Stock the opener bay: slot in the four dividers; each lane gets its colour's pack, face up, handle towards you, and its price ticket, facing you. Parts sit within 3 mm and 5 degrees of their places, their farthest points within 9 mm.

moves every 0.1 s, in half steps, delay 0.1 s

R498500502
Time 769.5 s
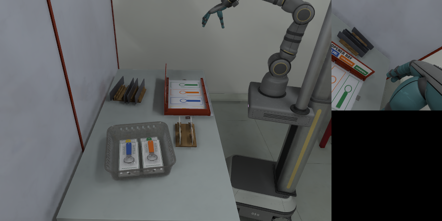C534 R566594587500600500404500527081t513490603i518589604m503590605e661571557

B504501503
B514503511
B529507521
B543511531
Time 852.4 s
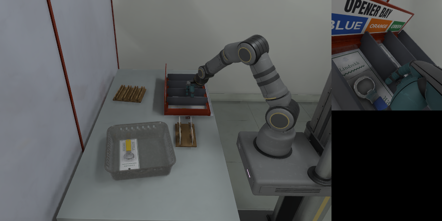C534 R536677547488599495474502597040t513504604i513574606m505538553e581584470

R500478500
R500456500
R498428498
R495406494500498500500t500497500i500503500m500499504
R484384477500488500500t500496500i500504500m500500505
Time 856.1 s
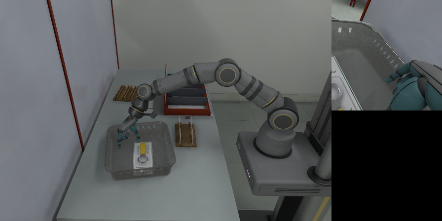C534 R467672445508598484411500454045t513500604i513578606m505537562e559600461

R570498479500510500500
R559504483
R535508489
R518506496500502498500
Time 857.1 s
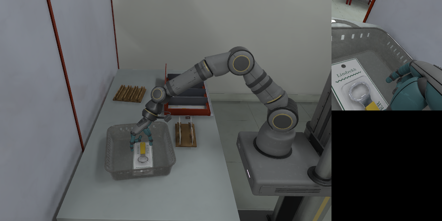C534 R479672442507598484409500459045t513500604i513578606m505537562e568590460

R506524497500504500500
R508530497
R506534497500504500500
R504536500
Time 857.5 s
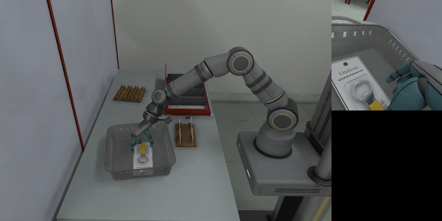C534 R480675441507598484408500461045t513500604i513578606m505537562e567590461

R502532502t500505500i500496500
R500522502
R500512502t500505500
Rt500504500i500496500
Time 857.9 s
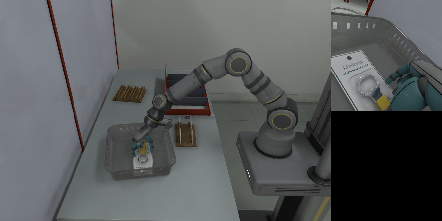C534 R480680441507598484408500462041t513503604i513575606m505537562e566592462

R500502500t500504500
Rt500504500i500501500
Rt500502500i500498500
Rt500507500i500492500m500500498
R500496500t501512500i501485500m500500497
R500480500i501486499
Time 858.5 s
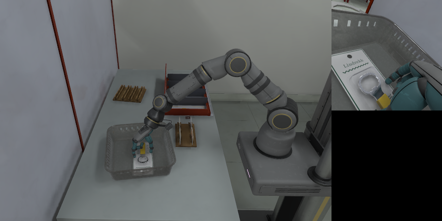C534 R480681441507598484408500462036t513507604i513574605m505537562e566592462

R502456504500502500500t500514499i501486499m500500497
R507418513500508500500m500500497
R517386529500516500500
R535374553500530498500t501514499m500500497
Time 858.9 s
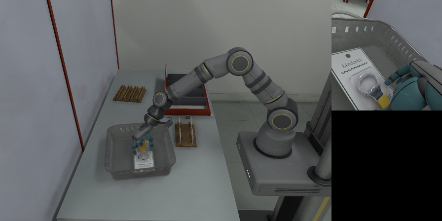C534 R481675441507598484407500462034t512507605i513571606m505537558e568590461

R551378576502542496500
R563400597501554492500
R570422608501560490500m500500498
R573444614501562488500
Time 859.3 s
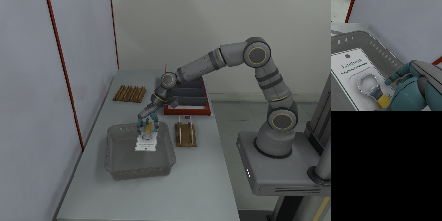C534 R486659449505598483403501477034t512507605i513571606m505537556e581579456

R575460616501562486500
R575474616501564486500t502514499m500501498
R575482616499566488500
R575488618499566492500
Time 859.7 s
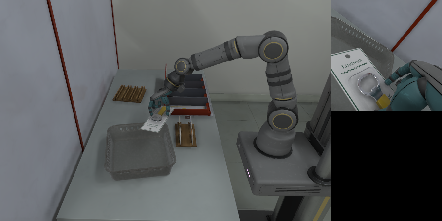C534 R498649469505598481401508514034t512507605i513571606m505537554e592574453

R577490617500566496500
R577490615502566500500
R579488615504568504500
R577488613509568505500
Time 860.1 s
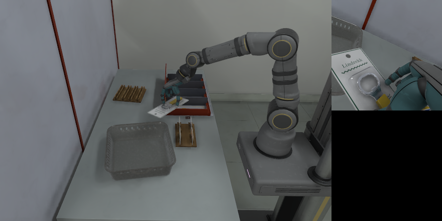C534 R510647487501598479413511548035t513507605i513571606m505538552e599572452

R576488611511568507500
R574490612511568507500
R574494612511568505500
R572512608510566503500
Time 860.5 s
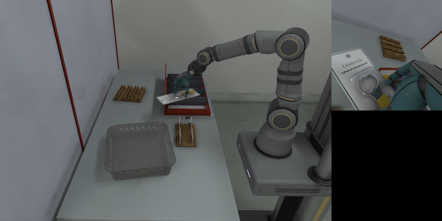C534 R522646504491598485436506576035t513507605i513571606m505538552e605571451

R565538598508560501500
R549572576506546501500
R533598551504530500500
R516600527502516500500
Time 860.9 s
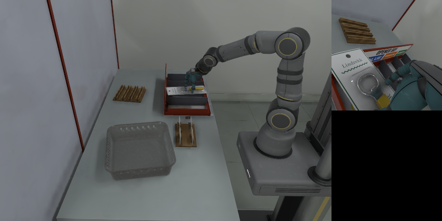C534 R533650520486599493464501593035t513507605i513571606m505538552e604571452

R507586511
R502556504500504500500
hold
hold
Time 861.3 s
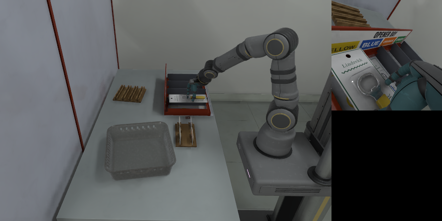C534 R535664524485599495471500596035t513507605i513571606m505538552e597573456

hold
hold
R498510502502502496500
R498524502501506494500
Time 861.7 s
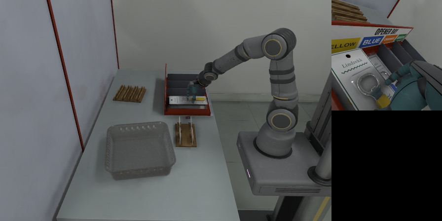C534 R535665524485599495471500596035t513507605i513571606m505538552e596573456

R498542502
R498554502498504496500
R500558502
R500556502
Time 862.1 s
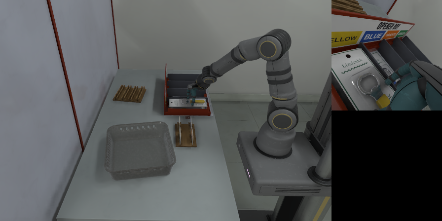C534 R535670524488599496474501597035t513507605i513571606m505538552e592575457

R500548502
R500536500
R500522500
R500512500t500511499i500490499
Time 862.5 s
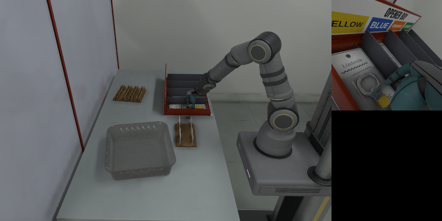C534 R535679524488599495474502597035t513507605i513571606m505538552e585577458

Rt500504500i500497500
Rt500499500i500501500
Rt500499500
Rt500498500i500501500
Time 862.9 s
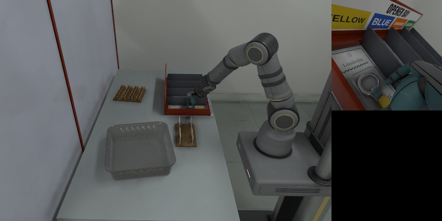C534 R535680524488599495474502597036t513507605i513573605m505538552e583578458

Ri500501500
R498498500t500499500
R498496500i500501500
R498490500
R500484500
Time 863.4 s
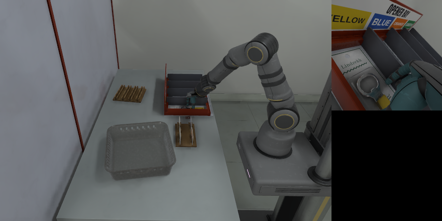C534 R535680524488599495474502597039t513505605i513574605m505538552e583578458

R500478500
R500482500
hold
Rm500499503
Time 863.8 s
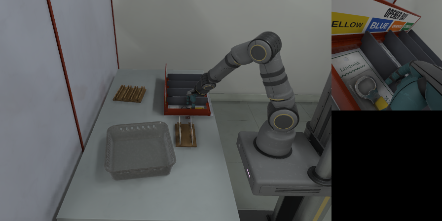C534 R535677524488599495474502597039t513504605i513574605m505538552e586577458

Rt500499500i500501500m500499506
Rm500498506
Rm500499506
R500488500m500500504
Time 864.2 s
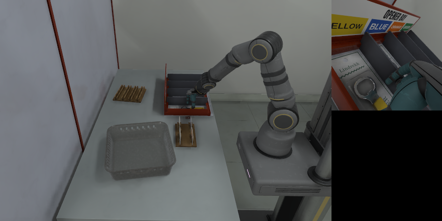C534 R535677524488599495474502597039t513504605i513575605m505536557e587577458

R500464500
R500442500
R498428500
R498436500m500500501
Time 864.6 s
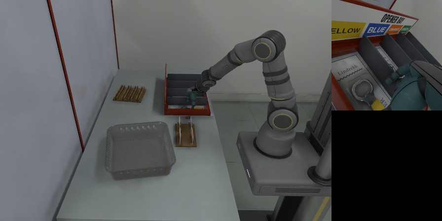C534 R535673524488599495474502597040t513503605i513575605m505536561e590575458

R500458500
R500480500
hold
R498498500
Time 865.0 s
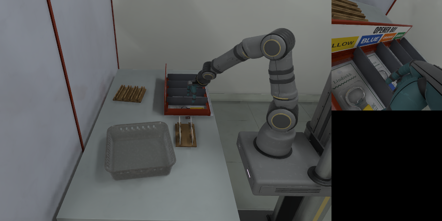C534 R535665524488599495474502597040t513503605i513575605m505536562e596573457

hold
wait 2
B498498500
B491494500
B482487500
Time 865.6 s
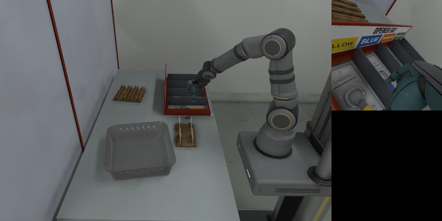C534 R535665524488599495474502597040t513503605i513575605m505536562e596573457

R504498502498500500500 B471480500
B462473500
B455467500
R502500502 B449463500
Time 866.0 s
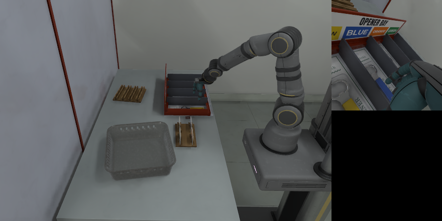C534 R545665531488599495474502597040t513503605i513575605m505536562e606573464

B445460500
R500500502 B443459501
B443459501
B445461500
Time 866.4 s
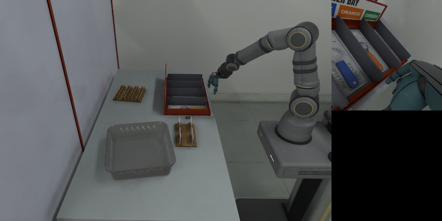C534 R567665546488599494474502597040t513503605i513575605m505536562e628573479

B449463500
B455467500
B462473500
B470479500
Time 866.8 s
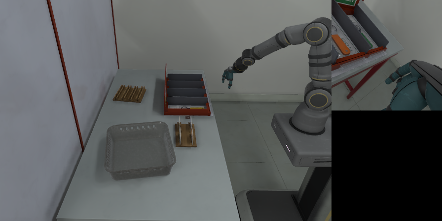C534 R586664560488599494474502597040t513503605i513575605m505536562e649573494

B480486500
B490493500
hold
hold
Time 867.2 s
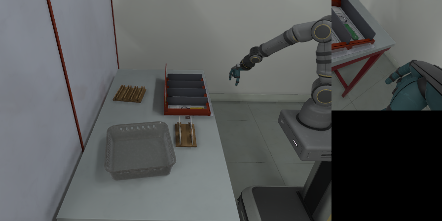C534 R598665568488599494474503597040t513503605i513575605m505536562e658573500

hold
hold
hold
hold
hold
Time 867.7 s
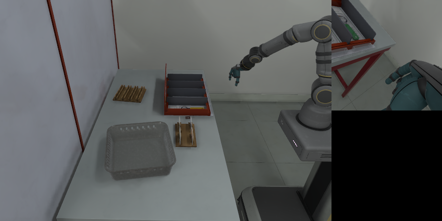C534 R598665567488599494474502597040t513503605i513575605m505536562e658573500

Rt500497500i501504500m499500507
Rt500493500i504509500m499509525
Rt500489499i505511499m499532539
Rt500489499i505510499m501551535
Ri504506499m501539519
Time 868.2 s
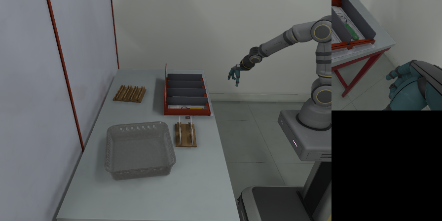C534 R598665567488599494474502597061t513495604i517585605m504552595e659573500

Rm501524503
Rm500511499
hold
Rm500504500
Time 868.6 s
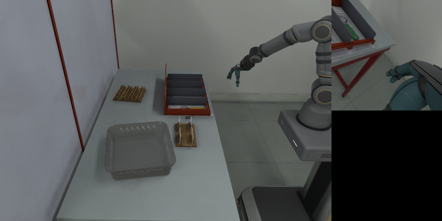C534 R598665567488599494474502597081t513490603i520589604m505587605e659573500

R498500496t500507501i500497501m500496500
R488500483500494500500t500513501i500491501m500489500
R477498464502488500500t500515501i500489501m500488500
R458498434502476498500t500512500i500488500m500488500
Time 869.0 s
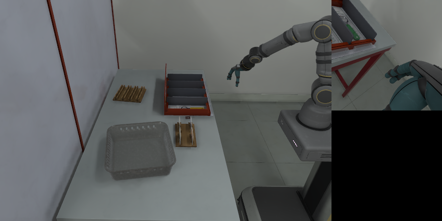C534 R597665566488599494473502596071t513499605i520583606m505582605e659573500

R439496403504466498500t500512500i500489500m500488500
R425496378504458498500t500513500i500489500m500488500
R415496363506452497500t500515500i500489500m500488500
R413496357506450497500t500512500i500489500m500488500
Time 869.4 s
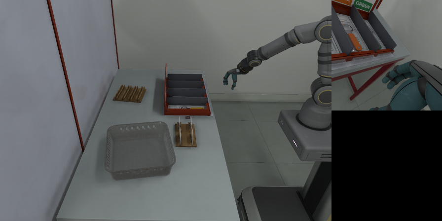C534 R588664552490599494456501590042t513514605i520569606m505567605e660573497

R410496354506448497500t500510500i500488500m500488500
R410494352506448497500t500503500m500495500
R410496352504448498500t500503500i500494500m500495500
R410494354506448499500t500502499i500498499m500498499
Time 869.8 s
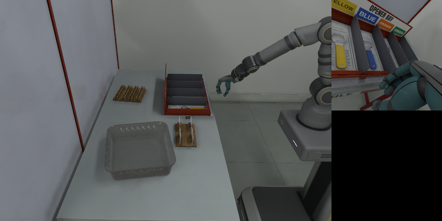C534 R574663529493600496433499575020t513524605i520556606m505556605e658573494

R410496354504448500500t500507498i500496499m500495499
R410494354506448501500t500502499i500498499m500499499
R410496354504450502500t500505498i500496499m500497499
R410496356504450502500t501508498i499495499m500496499
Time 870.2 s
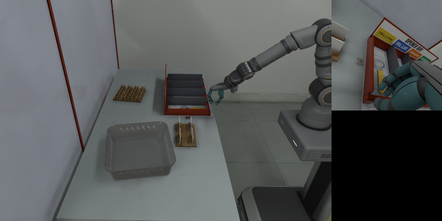C534 R560663506495600497415497553012t513528603i520553605m505553604e653574491

R413496357504450502500t501510497i499495499m500496498
R415498361504450504500m500497499
R419498365504452504500t499491503i501504502m500504502
R422500371504454504500i501505502
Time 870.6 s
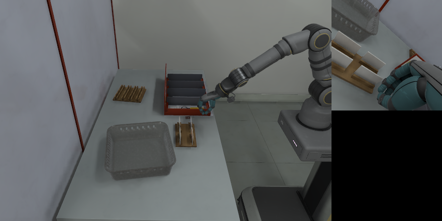C534 R548662486495600499405496532000t514537601i519548604m505549603e644578489

R429504382504458504500t499490503
R441508405502466504500
R458510432502476502500
R474508462500486502500
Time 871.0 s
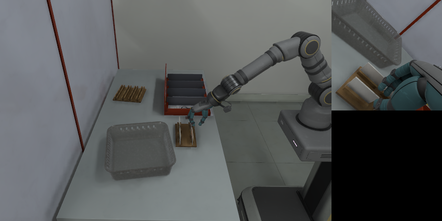C534 R536663466494600500400494507014t513526604i520553606m505553605e634584486

hold
hold
R500500500
hold
hold
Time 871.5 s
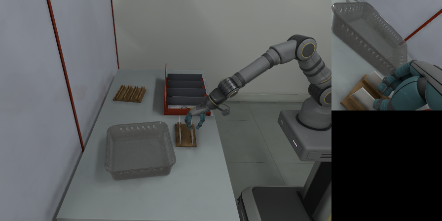C534 R533664462493600500400493502014t513526604i520553606m505553605e631587486

R500492502
R500480502
R500470502
R500464502
R500470502
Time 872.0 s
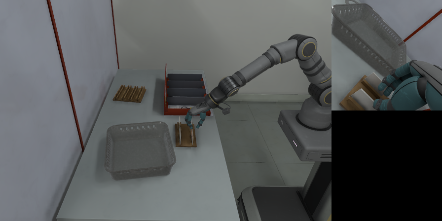C534 R533662462493600500400493502014t513526604i520553606m505553605e632586486

R500480500
hold
hold
R500498502
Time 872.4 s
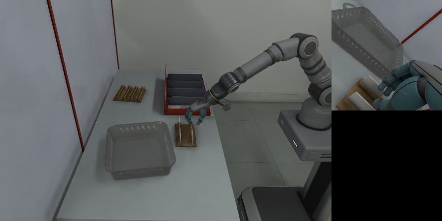C534 R533658462493600500400493503014t513526604i520553606m505553605e633585486

hold
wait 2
B501502500
B505508500
B510517500
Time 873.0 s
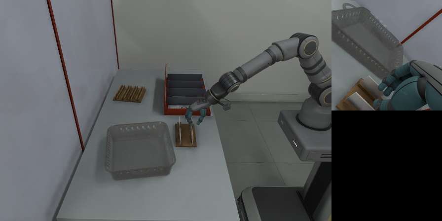C534 R533658462493600500400493503014t513526604i520553606m505553605e633585486

B516527500
B520536499
B524543499
B528549499
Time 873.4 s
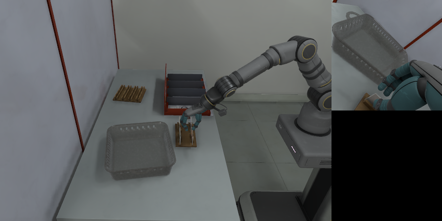C534 R528658453493600500400493503014t513526604i520553606m505553605e627585477

B532554500
B534559499
B536562499
B537564499
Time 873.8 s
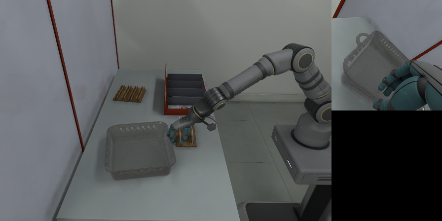C534 R513658429493600500400493503014t513526604i520553606m505553605e614585456

B537564500
B536563499
B535561499
B533557499
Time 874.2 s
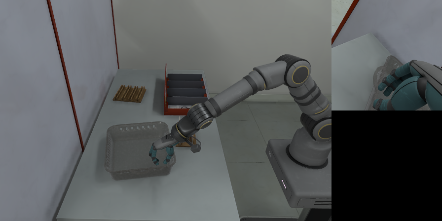C534 R497658404493600500400493503014t513526604i520553606m505553605e599585431

B530552500
B527546500
B523539499
B518531499
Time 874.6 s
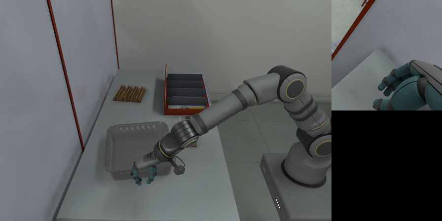C534 R485658384493600500400493503014t513526604i520553606m505553605e586585410

B513523500
B508514500
hold
hold
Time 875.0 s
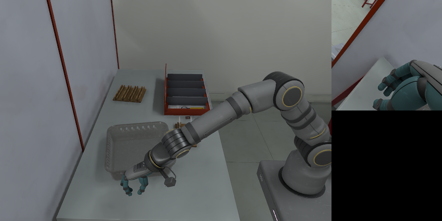C534 R480658375493600500400493503014t513526604i520553606m505553605e580585400

hold
hold
hold
hold
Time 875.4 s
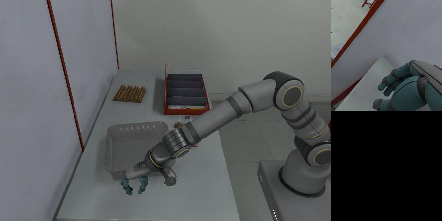C534 R480658376493600500400493503014t513526604i520553606m505553605e580585400

R505498512500510500500
R512498525498524500500
R524500542496544500500
R534500559496562500500
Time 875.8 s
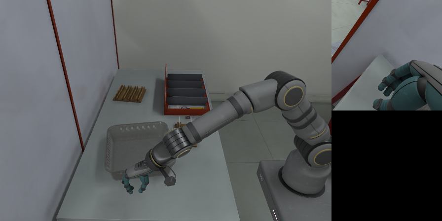C534 R481658378493600500401493510014t513526604i520553606m505553605e581585399

R541498571496574502500
R545498578496582502500
R548498582496584502500
R548498582496586502500
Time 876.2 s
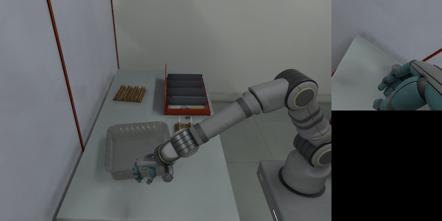C534 R487658388492600500412493547014t513526604i520553606m505553605e585582395

R548500582496586502500
R546500582496586504500
R546500582498586504500
R546500582498584504500
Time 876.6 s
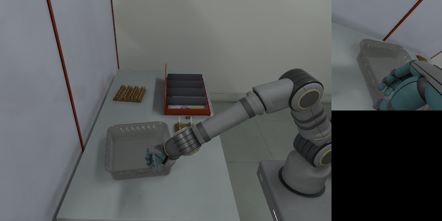C534 R495658401491600502442493581014t513526604i520553606m505553605e587581393

R546500580498584504500
R547500580498584504500
R547500580500586504500
R547498580500586504500
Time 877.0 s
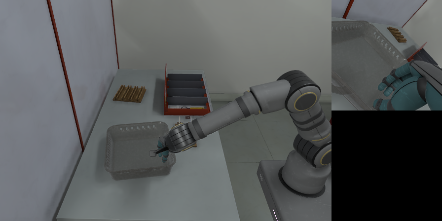C534 R502658414490599505484494599014t513526604i520553606m505553605e586582392

R546500580500586504500
R546500580502584504500
R546500580502584504500
R546500580502584504500
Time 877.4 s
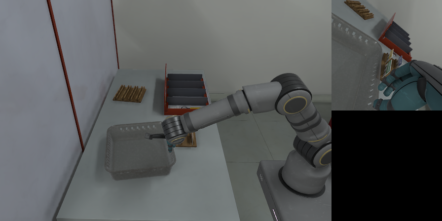C534 R509658426491599510530493595014t513526604i520553606m505553605e582585393

R546500582502586504500e467526531
R546500580504586504500
R546500580504586504500
R546500580504584504500
